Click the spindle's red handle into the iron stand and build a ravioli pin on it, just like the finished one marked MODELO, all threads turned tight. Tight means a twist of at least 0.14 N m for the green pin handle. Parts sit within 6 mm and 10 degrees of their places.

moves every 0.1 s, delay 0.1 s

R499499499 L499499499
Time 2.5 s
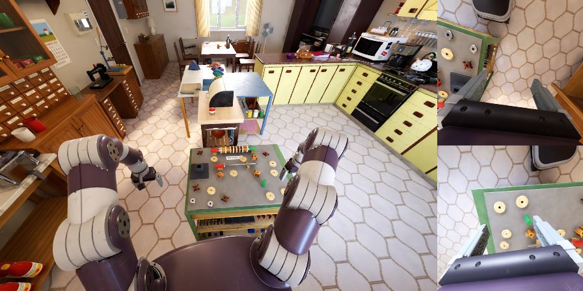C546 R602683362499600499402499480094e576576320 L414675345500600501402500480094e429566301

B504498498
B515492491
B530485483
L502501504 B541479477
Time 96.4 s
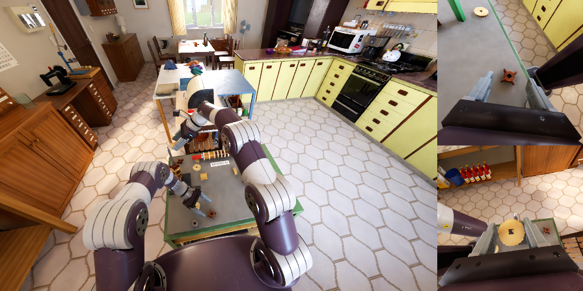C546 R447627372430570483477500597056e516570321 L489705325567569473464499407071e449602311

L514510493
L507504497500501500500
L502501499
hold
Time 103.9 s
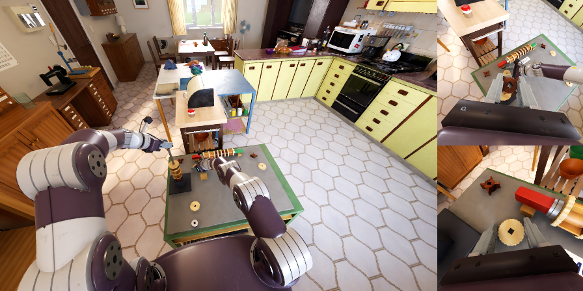C546 R460717408445570545563499578057e512630334 L440629376541569560583499444031e436556284

hold
L501499499
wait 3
R501495499 L501502499
R501488498 L501506499
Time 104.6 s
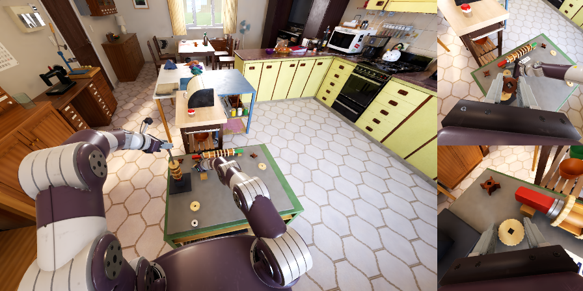C546 R460717408445570545563500578057e513629334 L440629376541569560583499444031e436556284

R500478496 L501514499
R500469491 L501522499
R499460486 L501533498
R499453480 L501541499500500500500
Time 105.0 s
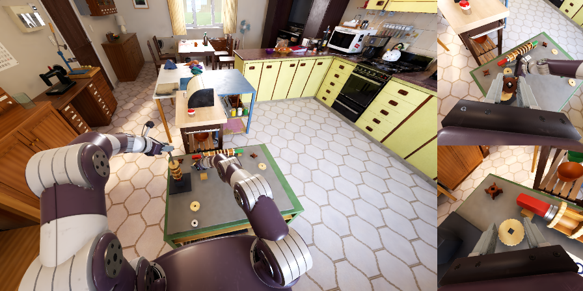C546 R460707406445570546563499578057e513616332 L440637377541569560583499444031e435560287

R499450475 L501544499
R498448472 L501543499
R498447470499499500500 L501536498
R498446469 L501529498
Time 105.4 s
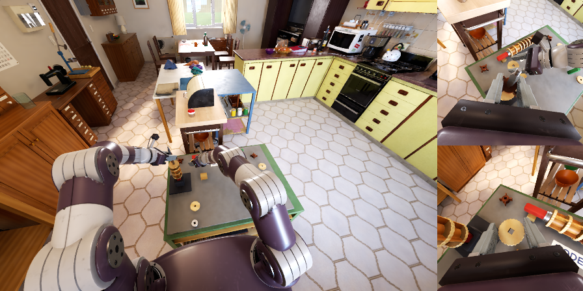C546 R459686396445570546563499578057e513594323 L440656377541569559583499444031e433570294

R498447469 L501517498
R498447470 L501508499500500500540
R498447470499499500500 L501502499
R498447470
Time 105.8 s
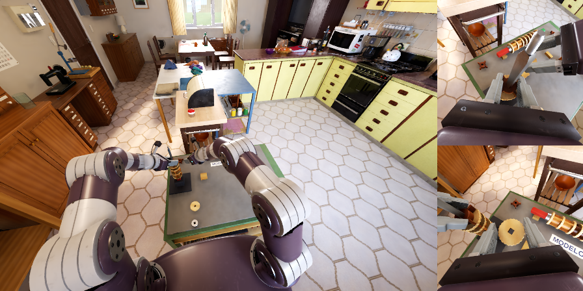C546 R458664384445570545563499578057e516574311 L440662377542569559583499444061e432574296

R496448470
R493450472 L500499498
R486453475500499500500 L498498495
R480457478 L495497491
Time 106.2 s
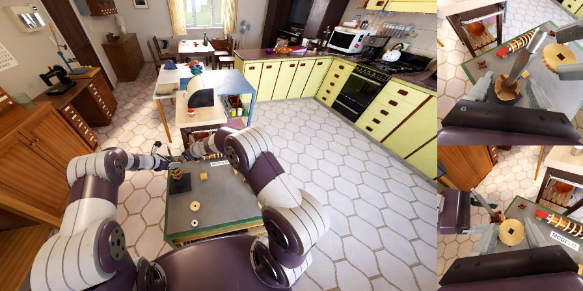C546 R455642373444570545562499578057e518557300 L440662376541569559583499444071e431573295

R476464483 L491497485
R476472488499499500500 L488498480500502500500
R480481492 L486505475500507500500
R486487495 L485515472500513501500
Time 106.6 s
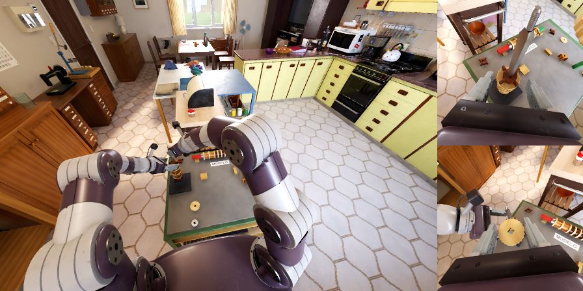C546 R446629367444570544561499579057e515549297 L436662370543569559582499442071e428572292

L487527471500519500500
R499497499 L490534473500523500500
L492536477500523500500
R501499499 L494533481500520500500
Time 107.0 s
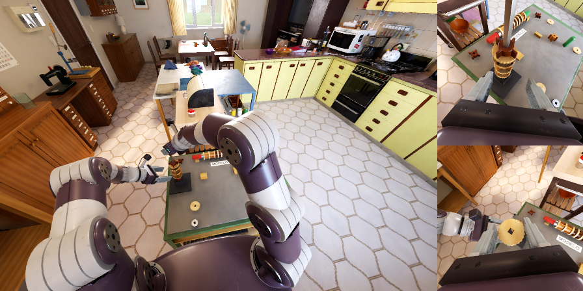C546 R443627366444570544561500579057e515549296 L430674358557569545562499421071e418583295

L496524486500515500500
L498516490500510501500
L500507495500505501500
hold
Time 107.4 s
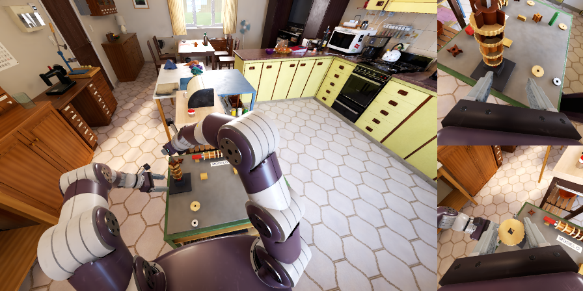C546 R443627366444570544561500579057e515548296 L428684353565569532545500411071e414590298

hold
hold
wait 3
R502499500 L502498500
hold
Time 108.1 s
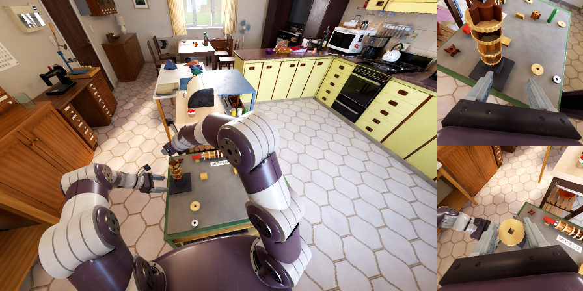C546 R443627366444570544561500579057e515548296 L429684353565569532545500410071e414590298

R502499499 L501499500
hold
hold
R499499503
R495499508
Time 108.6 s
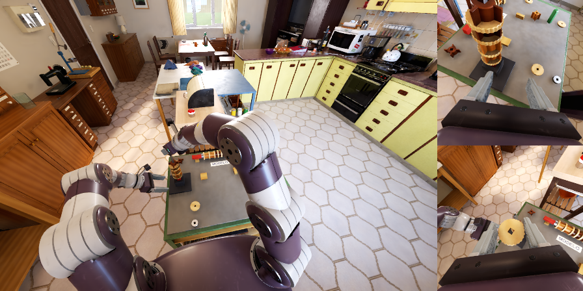C546 R443626366444570544561500579057e514549296 L428684354565569532545500410071e414590298

R490500515
R487499519
R488500518
R491502514
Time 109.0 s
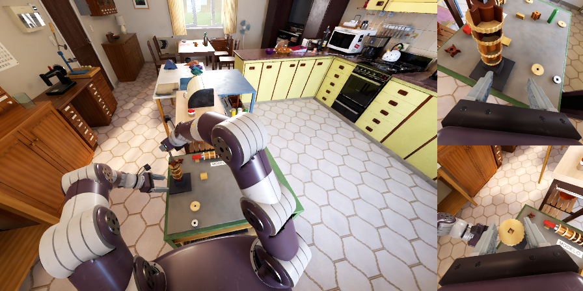C546 R438627373444571543561500579057e511553302 L429684354565569532545500411071e414590298

R495504508
R499506503
R501505500
R502504499
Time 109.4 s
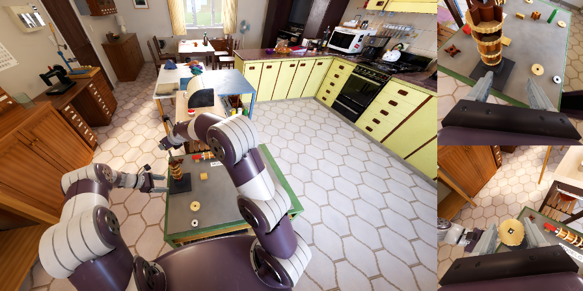C546 R436630376444570544561500579057e509556304 L429684353565569532545500410071e414590298

hold
R501500499
hold
hold
R501502499
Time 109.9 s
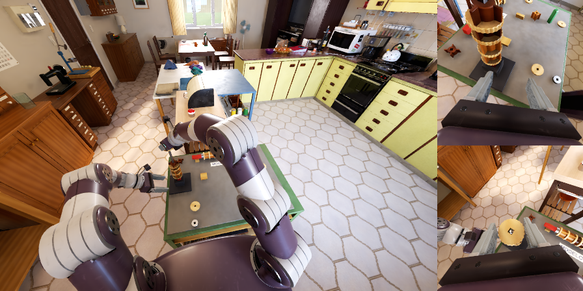C546 R436631376444570544561500579057e508556304 L429684354565569532545500410071e414590298

R501507499
R501518498
R501529498
R501540499
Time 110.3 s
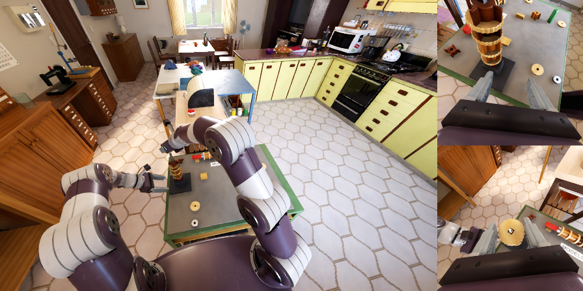C546 R436638376444570544561500579057e507559306 L429684354565569532545500410071e414590298

R502546499
R502543499
R502534499
R502521498
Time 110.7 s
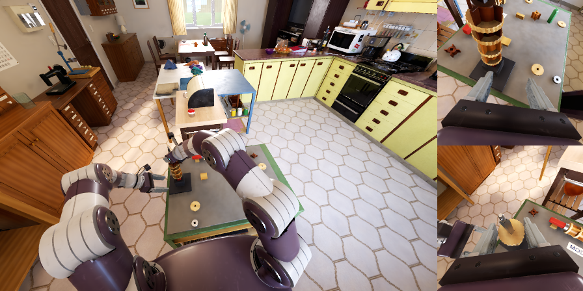C546 R436656376444570544561500579057e504572309 L429684354565569532545500410071e414590298

R502510498501499500517
R501503499
hold
hold
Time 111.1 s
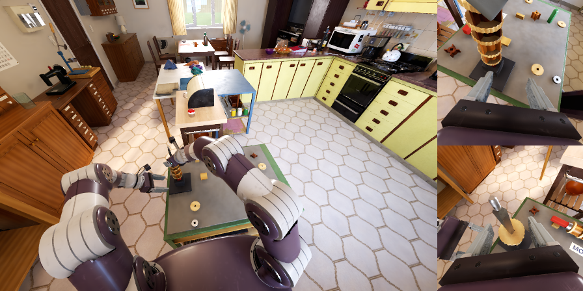C546 R436659376444570544561499580074e504575309 L429684354565569532545500410071e414590298

hold
hold
R506498496
R510497493e505495496
R516496489e509492494
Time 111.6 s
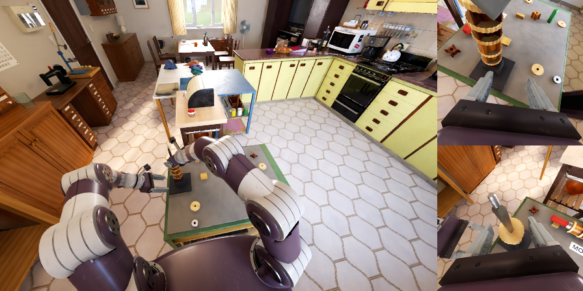C546 R438659374444570544561499580074e506574308 L429684353565569532545500410071e414590298

R522496487
R531499488
R538503492
R543510499
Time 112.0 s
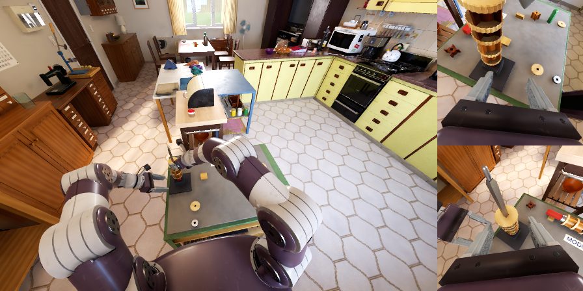C546 R450659370444570544561499580074e513571304 L429684354565569532545500410071e414590298

R545515505
R541517508 L501499500
R533515509
R524511507
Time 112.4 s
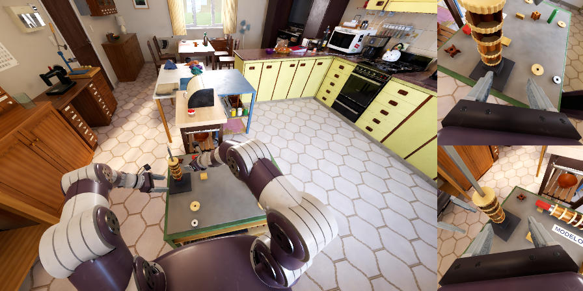C546 R466665373443570544560499580074e521574306 L428684354565569532545500410071e414590298

R517507504
R509502501500501500500
R503500500
hold
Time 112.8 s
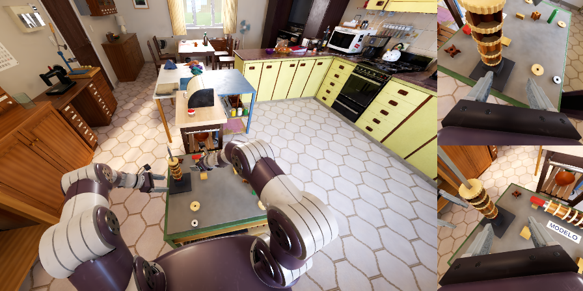C546 R470667375444570544561500579074e523575307 L428684354565569532545500410071e414590298

hold
R501500499 L501500499
R501504499e501507499 L501504499e500505501
R501512499e501515499 L501512499e500513501
R501519499e500521500 L501519499e500521501
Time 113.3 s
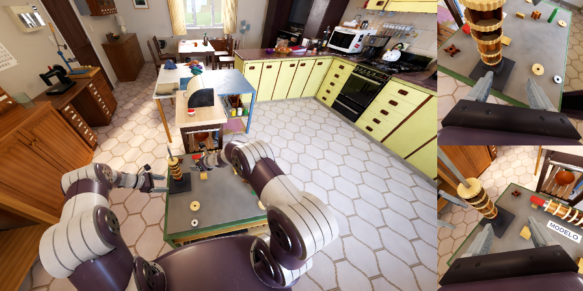C546 R470667375444570544561500579074e523575307 L428684354565569532545500410071e414590299

R501520499e500521501 L501520500e500522500
R501517499e500518501 L501517500e500519500
R501509499e500511501 L501509499
hold
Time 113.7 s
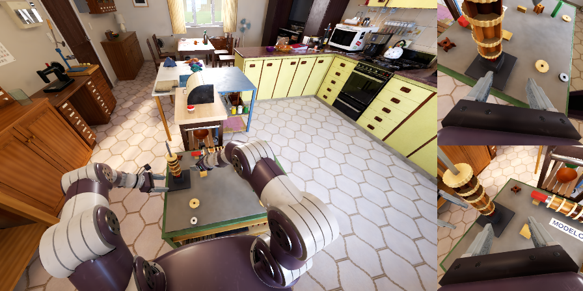C546 R470667375444570544561500579074e523575306 L429684354565569532545499410071e414590298

hold
hold
hold
R506501501 L498500506500498500500
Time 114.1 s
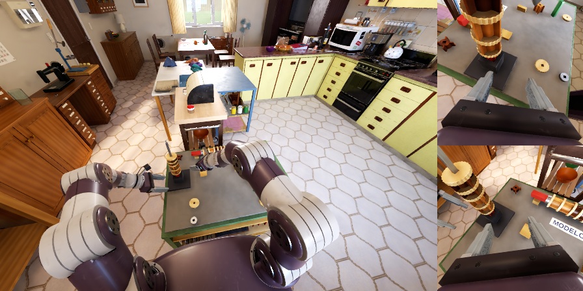C546 R470667375444570544561500579074e523575307 L429684354565569532545500410071e414590298

R513503503 L495501513501496499500
R523506506 L490503523502494499500
R532509509500501500500 L486505532502491499500
R542512512 L482507543503487498500
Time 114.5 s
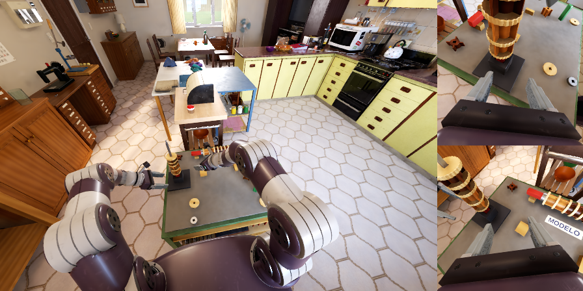C546 R479670377444570544561500579074e527576309 L424685363563567539552500415071e413595302

R549514515500502500500 L480508551504485497500
R552515516 L484508554504483497500
R554515516500502500500 L490509555505481497500
R555515516 L500509555506479497500
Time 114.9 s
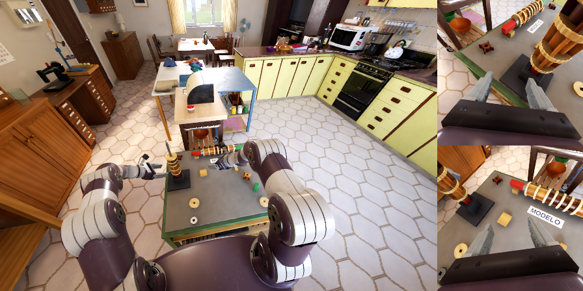C546 R500676384444570545563500578074e537581315 L418689385555562555570501429071e412608308

R554516515500502500500 L509509554506477497500
R555516516 L516509554507475496500
R554515516500502499500 L521509551507476496500
R553515516500502499500 L521509544506478496500
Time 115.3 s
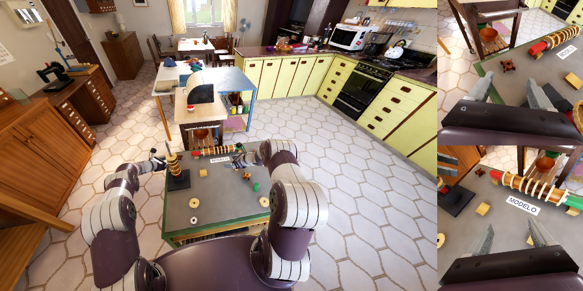C546 R523683391445570546564500576074e550588322 L423693408537554576590500455071e421619314

R553515516500502500500 L517507536505482497500
R553515516500502500500 L512504525503487498500
R553515516501502499500 L508502516502491499500
R553515516501503499500 L504500507502495499500
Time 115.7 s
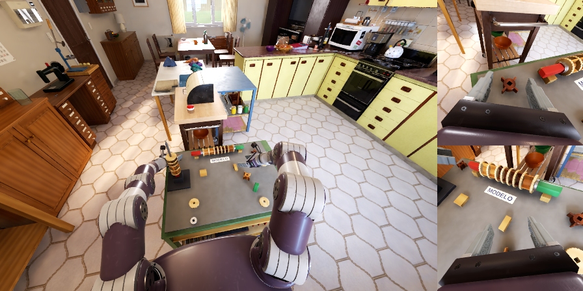C546 R545690398446570547566501575074e563597327 L429696420523550584597498474071e429627316

R552515516
R552514516500502499500 L500499499
R551514515500502499500
R544512514
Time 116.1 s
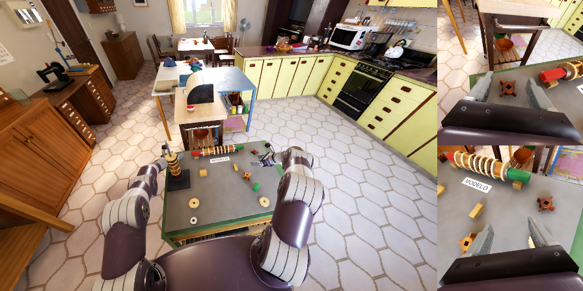C546 R568697405447570548568501574074e575611330 L429696421522548585597498475071e430628316

R535509512501502500500
R524506508
R515503505
R506500503
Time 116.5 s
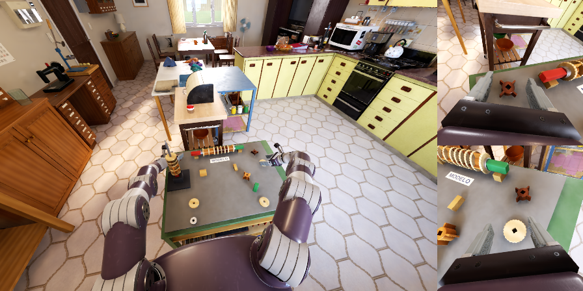C546 R579700409447570549569501573074e580622330 L429696421522548585597498475071e429628316

hold
R500498500
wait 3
R498498499 L499499498
R497497499
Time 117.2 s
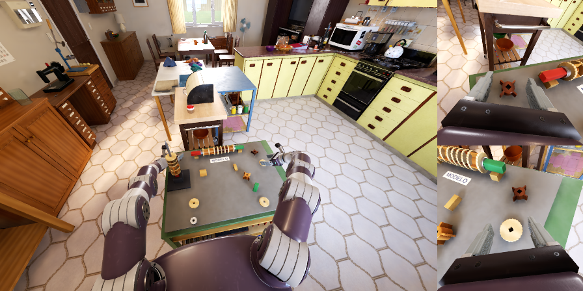C546 R580700409448570549569500572074e581623330 L429696421522548585597498475071e430628316

R497497499 L498499498
hold
hold
hold
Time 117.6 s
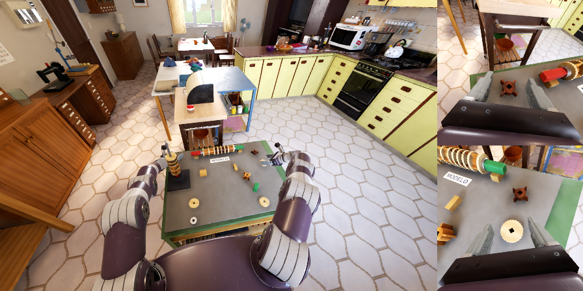C546 R579700409448570549569500572074e581622330 L429696420522548585597498475071e429628316

L501504500
R499499499 L501510501
L501515502
L501517502
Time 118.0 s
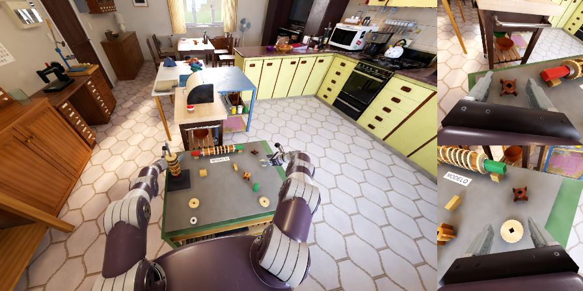C546 R579700409448570549569500572074e580622330 L429700421522549585597498475071e430633316

L501514501
L500508500
hold
hold
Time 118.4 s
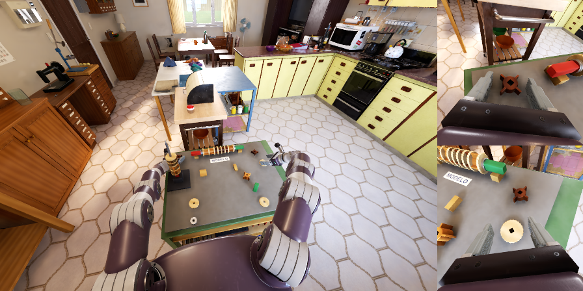C546 R579700409448570549569500572074e581622330 L429705422522548585597498475071e430638317

hold
L500499498500500500460
L500499498500500500460
L500499498500500500470
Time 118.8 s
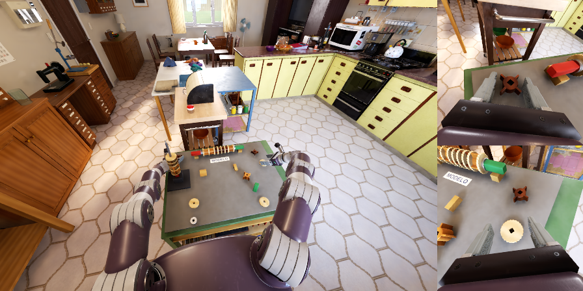C546 R579700409448570549569500572074e580622330 L430705422522548585597498475041e430638317

hold
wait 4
L499494498
L499488497
L498478495500501500500
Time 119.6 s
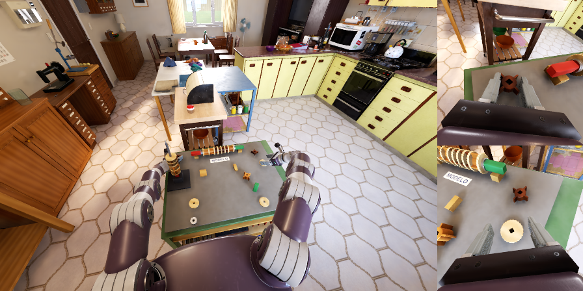C546 R579700409448570549569500572074e581622330 L429704422522548585597499475040e430636316

L496470492500502500500
L494460487500504500500
L491453482500505500500
L488449477499506500500
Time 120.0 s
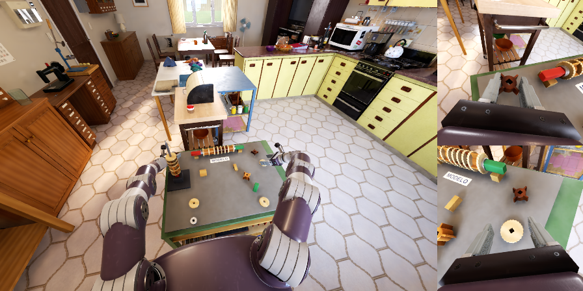C546 R579700409448570549569500573074e581622330 L428690418525548584596499472040e427619314

L487447474499508500500
L487447472500509500500
L486447472500509499500
L485447472500509499500
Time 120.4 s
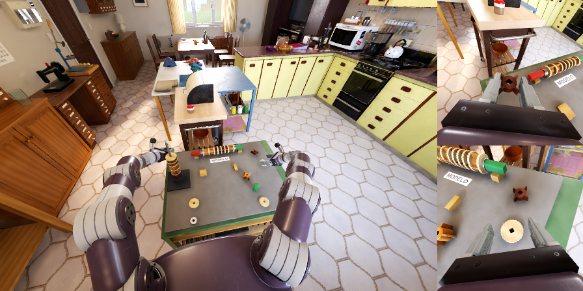C546 R579700409448570549569500573074e581623330 L422668408533548581593500462040e422597307

L486447472499509500500
L486446472499508500500
L487447471500508500500
L492450470500509499500
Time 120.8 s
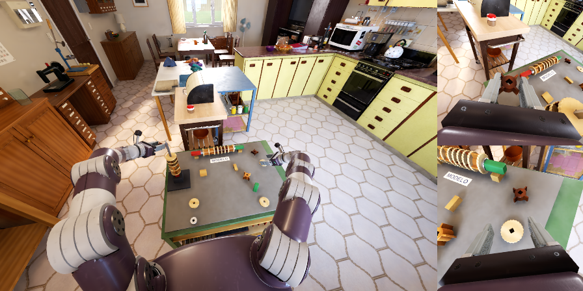C546 R579700409448570549569500573074e581623330 L417647396542548577588499452040e419580298

L498453468500508499500
L507458466500508500500
L517462463500507500500
L526468461499507500500
